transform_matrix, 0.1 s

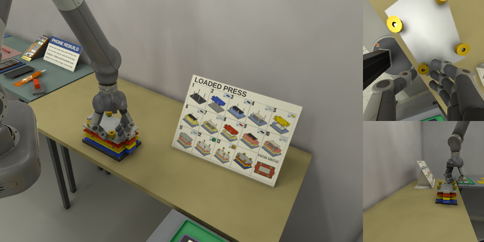R 390 218 119, 0 -5 -100, 100 3 0, 31, tips 0 -28 175, 30 26 178, 0 26 178, -30 26 178. Base. Camera 231 -630 794, 37 72 -58, 91 -41 7
matrix: -0.030 1.000 0.004 0.390 0.998 0.030 -0.050 0.218 -0.050 0.003 -0.999 0.119; gripper: 0.031; thumb: 0.000 -0.028 0.175; index: 0.030 0.026 0.178; middle: 0.000 0.026 0.178; ring: -0.030 0.026 0.178
base: 0.000 0.000 0.000

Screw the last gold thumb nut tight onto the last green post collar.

matrix: -0.457 0.889 0.025 0.395 0.888 0.458 -0.044 0.220 -0.050 0.003 -0.999 0.118; index: 0.030 0.027 0.177; ring: -0.030 0.027 0.178
base: 0.000 0.000 0.001
